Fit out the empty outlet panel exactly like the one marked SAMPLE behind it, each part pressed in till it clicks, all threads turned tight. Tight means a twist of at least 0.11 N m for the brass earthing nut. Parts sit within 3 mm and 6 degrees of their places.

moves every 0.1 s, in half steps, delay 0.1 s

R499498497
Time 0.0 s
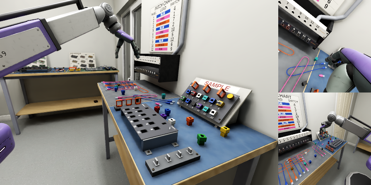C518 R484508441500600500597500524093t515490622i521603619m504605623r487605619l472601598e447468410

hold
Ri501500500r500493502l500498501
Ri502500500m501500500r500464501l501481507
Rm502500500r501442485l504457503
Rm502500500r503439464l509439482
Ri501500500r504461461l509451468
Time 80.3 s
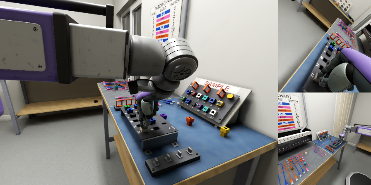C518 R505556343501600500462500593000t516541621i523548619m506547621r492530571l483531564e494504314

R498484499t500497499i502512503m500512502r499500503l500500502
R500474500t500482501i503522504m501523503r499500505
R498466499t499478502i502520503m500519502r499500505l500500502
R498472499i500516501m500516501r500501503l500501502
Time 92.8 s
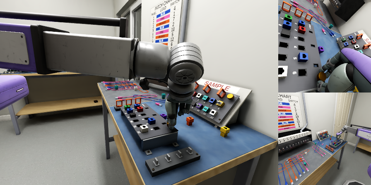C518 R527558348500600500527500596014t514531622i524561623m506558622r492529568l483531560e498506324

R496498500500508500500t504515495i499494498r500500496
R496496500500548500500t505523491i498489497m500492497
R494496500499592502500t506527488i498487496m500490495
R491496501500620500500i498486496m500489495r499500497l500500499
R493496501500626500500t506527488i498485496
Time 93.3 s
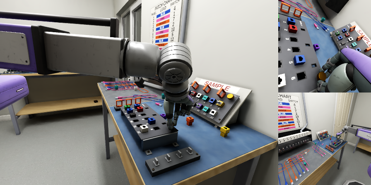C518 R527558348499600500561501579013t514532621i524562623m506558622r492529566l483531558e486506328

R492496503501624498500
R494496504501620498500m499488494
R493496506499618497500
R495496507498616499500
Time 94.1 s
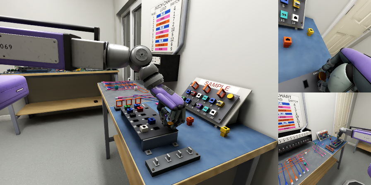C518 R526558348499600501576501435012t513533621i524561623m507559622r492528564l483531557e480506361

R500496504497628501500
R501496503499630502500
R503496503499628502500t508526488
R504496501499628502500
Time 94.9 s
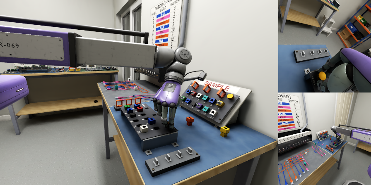C518 R526558348500600500448500415012t515532622i524561623m507558622r492528564l483531557e513506370

Rt508526488i497486496m499489495
R503496499500492500500t504513496i498493499m499495498r500500499
R503496499500482500500t499500500i501500500m500501500r500499500
R503496499500464500500t500499500i501500500r499500500
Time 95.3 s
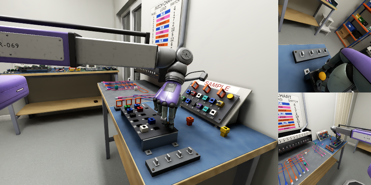C518 R526558348500600500450500413013t515532622i524562623m506558622r492528564l483531557e512506370

R501498498500446500500i501500500r500501500
R501498498501418498500t500499499i499500500m500500499r500501500
R501498498501396498500i499501500m500500499
R500498500501384498500t500496500i499505500m500504499r500500501l500500502
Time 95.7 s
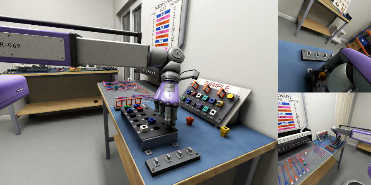C518 R527558348500600500490500401017t515530622i525563623m506562623r492529565l483531557e499506371

R497498501501380498500i500504500m500505500r500500505l500500506
R496498499501380498500t500499501m500505500r499501509l500500505
R496498499501380498500l500501508
R497498497501382496500i500499500m500501500r500502506
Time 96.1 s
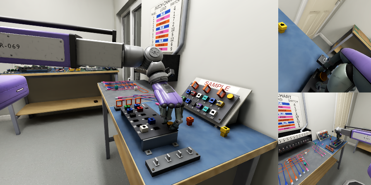C518 R527558348498600500564501423025t515527622i524567623m506567622r492529572l482531562e480506361

R499498497501380496500m500499501r500502505l500502507
R499496497501382496500r500501503l500500504
R500496496503382497500m500499500l500501504
R500498496503382499500
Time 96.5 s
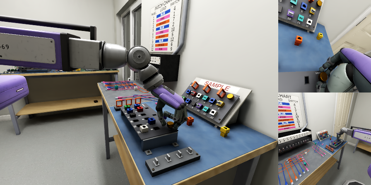C518 R526558349499600499600501493023t515528622i524566623m506567623r491531578l482532569e474505344

R500498496503380499500
R501498498504380500500
R501496498504380500500
R500496500504380501500
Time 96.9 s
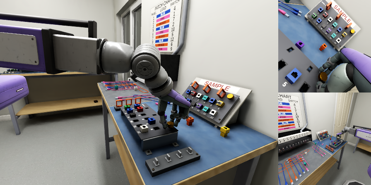C518 R526558348500600498575501567023t515528622i524566623m506566623r491531578l482532570e486506329

R500498500504380501500
R500498500503380503500
R500498500503380503500
R500496500501378503500
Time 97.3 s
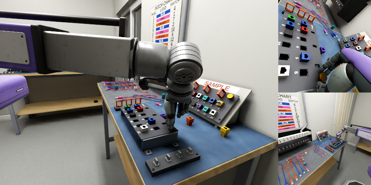C518 R527558348501600499504501600023t515528622i524566623m506566623r491531578l482532570e507506324

R500498500501388503500
R498498499500426504500
R498498499500466504500
hold
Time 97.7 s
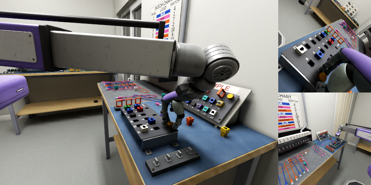C518 R527558348501600500445500583023t515528622i524566623m506566623r491531578l482532570e520506329

hold
hold
R498498499500504500500t500505499i500495499m500497500
R498498499500510500500t500506499i500494499m500496500
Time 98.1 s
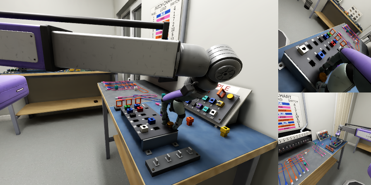C518 R527558348500600500444500583022t515529622i524565623m506566623r491531578l482532570e520506329

R498498499500518500500m500496500
R498498499500528500500t501500500m500496500
R498496499500546500500i499503500m500496500
R498498499500564500500m500498500
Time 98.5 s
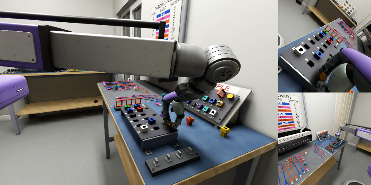C518 R527558348499600500460500592017t514530622i524562622m506562623r491531578l482532570e517506327

R498498499501590498500t501512496i499498499m500496498r500500498l501500500
R496498499501610498500t502522492i499491498m499492496r500499496l501499496
R496496499501622498500t503529488i498487497m499488494
R496496500501618498500t504526489r500499496l502499496
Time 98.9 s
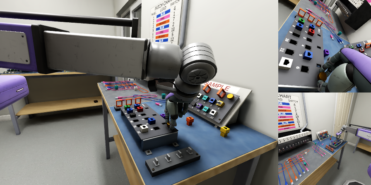C518 R527558348499600500527501596013t513533621i524562622m506561623r491530575l482531567e499506324

R497496501501578498500m499487494r500499496l502500496
R497496501501536498500t505525489i498488497r500499496
Rt506525489m500487494r500499496l501499496
Rr500499496l500499496
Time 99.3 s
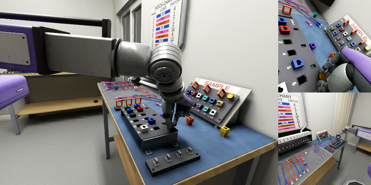C518 R527558348499600500559500581013t513533622i523562623m505560622r492529572l484531562e489506326

hold
R497496501500494500500t503513495i499494498m500494497r500500499l500500499
R497496501500488500500t499500500i500501500m499500500r500501502l500501502
R497496501500474500500m499500500
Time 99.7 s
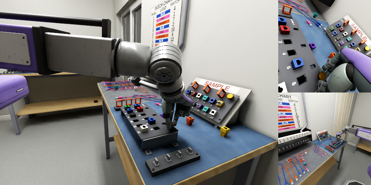C518 R527558348500600500556500583015t513532622i523562623m506561623r492529570l483530560e490506326

R497498501500456500500t499500500i500501500m499501500
R498498499500436500500t500500499i500501500
R500498500500420500500t500500499i500502500m500501499
R500498500500410500500t500498499i500503500m500503499
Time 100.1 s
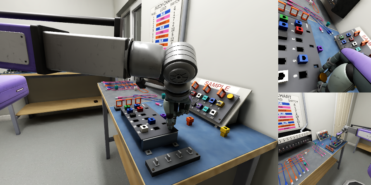C518 R527558348500600500521500598018t513530622i523564623m505563623r492530572l483531561e500506324

R500500500500408500500i500502500
R498500499500406500500m500502500
R498498499499406502500
R498498499499424502500
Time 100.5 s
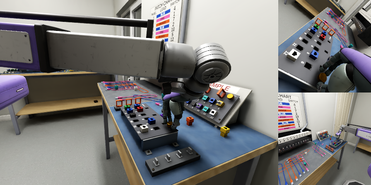C518 R527558348501600500460500592022t513528621i523566623m505565622r492530572l483531561e516506327

R500498500499458502500t501500500r500500503l500500502
Rm501501501r500501503
Rr500501503l500500505
Rt501500500r500501502l499501505
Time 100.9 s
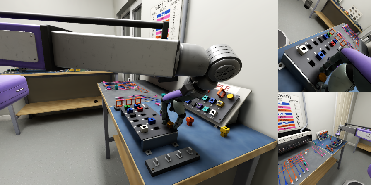C518 R527558348500600500444500583023t513528621i523566623m506566623r492530574l483531564e520506330

Rt502501501m501499500r499501504l499501507
R498498499500504500500t502504501i500497500m500495500
R498498499500508500500m500495500
R498498499500518500500t500501500i500497500m500495500
